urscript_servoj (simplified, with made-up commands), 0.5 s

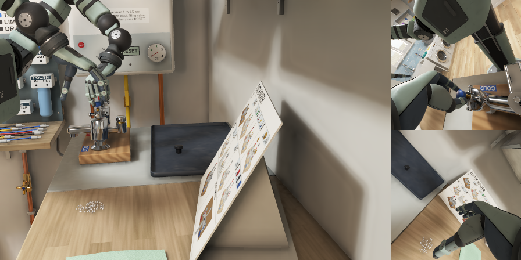R joints 158 51 61 137 73 -9 -8, 402 -210 248, 0 0 -100, 100 0 0, 81, tips 13 -10 103, 18 89 104, 3 90 105, -11 90 102. L joints 145 26 33 115 4 -55 -109, 363 82 176, 1 0 -100, 60 80 0, 6, tips 13 -27 104, 13 -54 105, 6 -38 53, -8 -36 47. Torso joints 766. Base. Camera 663 -1212 433, -1 97 -26, 100 0 -2
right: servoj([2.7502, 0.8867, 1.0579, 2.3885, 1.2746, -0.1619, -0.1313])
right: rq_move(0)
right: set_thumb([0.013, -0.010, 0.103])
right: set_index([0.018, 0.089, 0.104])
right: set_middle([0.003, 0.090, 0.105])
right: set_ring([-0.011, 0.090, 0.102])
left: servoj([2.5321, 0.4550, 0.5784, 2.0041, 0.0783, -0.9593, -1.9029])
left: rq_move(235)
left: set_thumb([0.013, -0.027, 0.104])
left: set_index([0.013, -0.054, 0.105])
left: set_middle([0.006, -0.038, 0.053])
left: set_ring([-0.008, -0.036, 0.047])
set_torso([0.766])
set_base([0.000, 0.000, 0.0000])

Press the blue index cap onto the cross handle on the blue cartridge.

left: servoj([2.5104, 0.4463, 0.5661, 2.0110, 0.0734, -0.9308, -1.9196])
left: rq_move(255)
left: set_thumb([0.013, -0.035, 0.102])
left: set_index([0.014, -0.046, 0.104])
